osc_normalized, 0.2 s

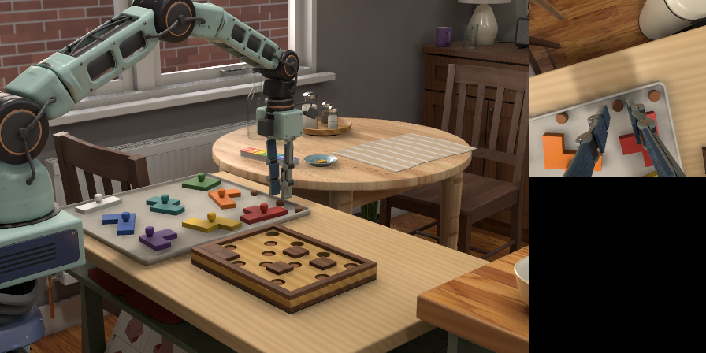R 679 73 48, 0 -1 -100, -1 -100 1, 30. Base. Camera -434 -1195 578, 62 73 -29, 76 -65 -1

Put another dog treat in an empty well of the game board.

[0.000, 0.001, -0.050, 0.000, 0.000, 0.000, 0.57, 0.000, 0.000, 0.000]
